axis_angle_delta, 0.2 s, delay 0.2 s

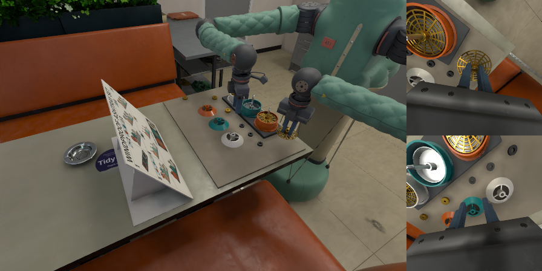R 722 -44 865, -1 -1 -100, 51 86 -1, 37. L 627 150 831, 0 0 -100, -24 97 0, 16. Base. Camera 1241 450 1351, -43 -60 -68, -82 57 1

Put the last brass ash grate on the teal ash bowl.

right position: 5.4 5.2 -2.4; rotation: 0.39 -0.79 -0.48 0.4
left position: -0.7 -6.3 6.1; rotation: 0.56 0.70 -0.44 0.1; gripper: 0.0
base: 0.0 0.0 0.0
